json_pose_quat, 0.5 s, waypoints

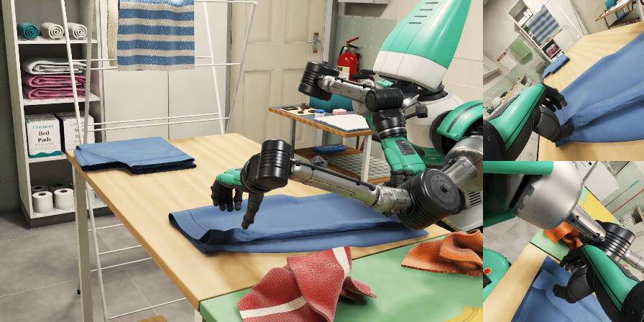R 304 248 72, 4 -12 -99, -26 96 -13, 39, tips 15 20 124, 21 73 125, 4 74 125, -12 74 121, -27 76 109. L 670 281 71, 8 -30 -95, -20 93 -31, 39, tips 15 -20 124, 21 -74 125, 4 -74 125, -13 -74 121, -28 -76 109. Base. Camera 869 1243 478, -19 -94 -29, -98 19 3
{"right": {"position": [0.304, 0.248, 0.072], "rotation": [0.013, -0.130, 0.989, -0.063], "gripper": 0.039, "thumb": [0.015, 0.020, 0.124], "index": [0.021, 0.073, 0.125], "middle": [0.004, 0.074, 0.125], "ring": [-0.012, 0.074, 0.121], "little": [-0.027, 0.076, 0.109]}, "left": {"position": [0.670, 0.281, 0.071], "rotation": [0.022, -0.105, 0.982, -0.157], "gripper": 0.039, "thumb": [0.015, -0.020, 0.124], "index": [0.021, -0.074, 0.125], "middle": [0.004, -0.074, 0.125], "ring": [-0.013, -0.074, 0.121], "little": [-0.028, -0.076, 0.109]}, "base": [0.000, 0.000, 0.000]}

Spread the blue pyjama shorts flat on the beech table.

{"right": {"position": [0.307, 0.239, 0.099], "rotation": [0.005, -0.131, 0.991, -0.018], "index": [0.021, 0.074, 0.125]}, "left": {"position": [0.670, 0.281, 0.098], "rotation": [0.022, -0.138, 0.982, -0.130], "thumb": [0.015, -0.019, 0.124]}}
